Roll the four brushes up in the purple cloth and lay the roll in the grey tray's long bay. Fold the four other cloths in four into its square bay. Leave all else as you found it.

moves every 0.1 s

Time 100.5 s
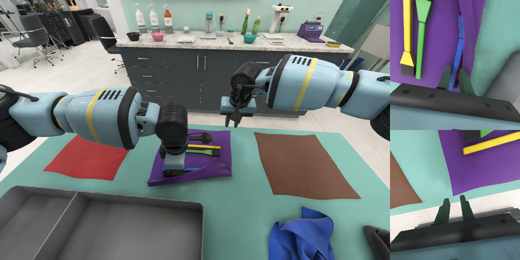C546 R538602352502599514400500509025e593536293 L487610307500600500499500400020e412542293 E500546

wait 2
L500500500499500500494
hold
L500500500500500500500
L500500500500500500496
hold
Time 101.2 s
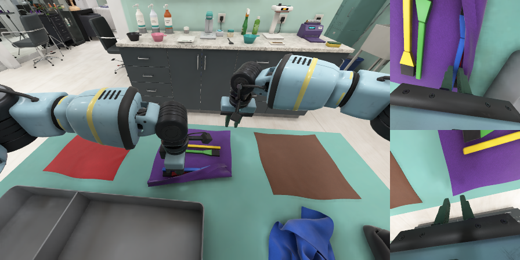C546 R538602352502599514400500509025e593536293 L487610307500600499499499400012e412542293 E500546

hold
L500500500500500500497
L500500500500500500497
L500500500500500500497
L500500500500500500497
L500500500500500500497
L500500500500500500497
L500500500500500500497
L500500500500500500497
L500500500500500500497
L500500500500500500497
L500500500500500500497
L500499500500500500497
L500495499501501500497
L500490498501501499497
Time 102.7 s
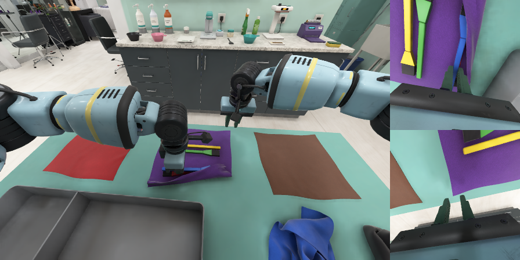C546 R538602352502599514400500509025e593536293 L487609307500600500498500400011e412541293 E500546

L500486494500502499497
L499485490500503500497
L498487485500503500497
L498490482500503500497e496491498
L498493481500504500497e496491498
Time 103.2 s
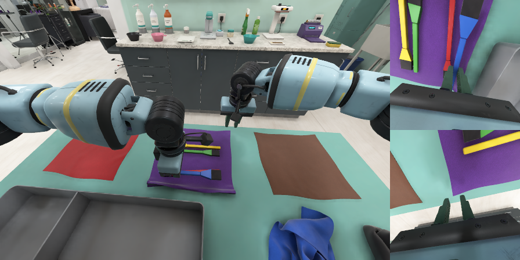C546 R538602352502599514400500509025e593536293 L486602300500600500493500400011e410537292 E500546

L498494483500503500497
L498490490500502500497
L499487498500501500497
L500488502499500500497
L501492503499500500497
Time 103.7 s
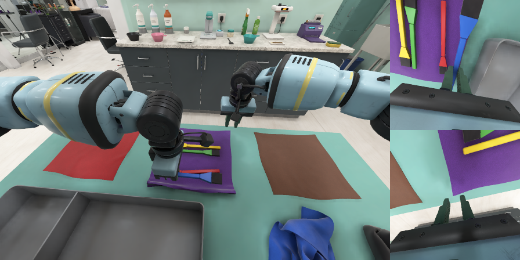C546 R538602352502599514400500509025e593536293 L486597297501600500490500400011e409534292 E500546

L501496502500500500497
L500499501500500500497
L500500500500500500497
L500500500500500500497
L500500501500500500497
L501500508500499501497
L503500516500499501497
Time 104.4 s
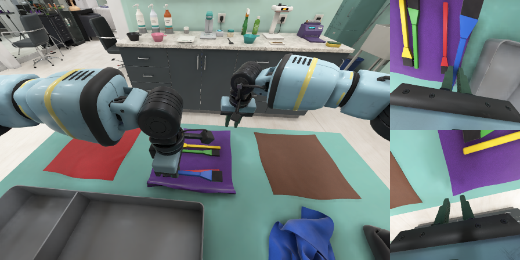C546 R538602352502599514400500509025e593536293 L486596299500600500491500400011e410534292 E500546

L505502525500500500497
L505503531501500500497
L505504534501499500497e512503504
L506505534500499500497e513501504
L506506533500500500497
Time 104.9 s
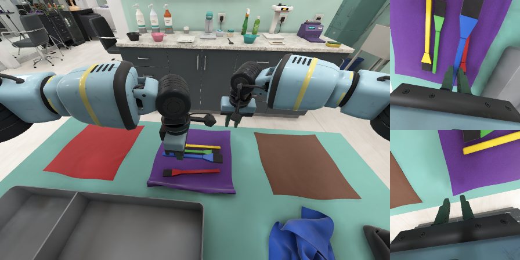C546 R538602352502599514400500509025e593536293 L489598315499600500492500400011e415535294 E500546

L505507533501500500497
L505509533501500500497
L505511531500500499497
L504514525500500499497
L503515519501499500497
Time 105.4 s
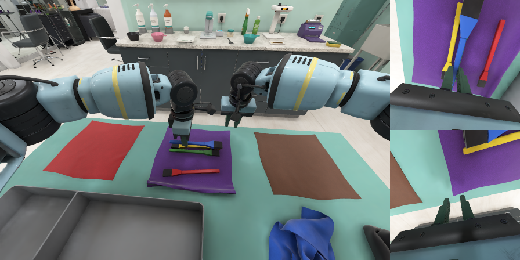C546 R538602352502599514400500509025e593536293 L491603331500600500492500400011e423540296 E500546

L501515511501499500497
L500512504501500500504
L500507500
hold
L500500500
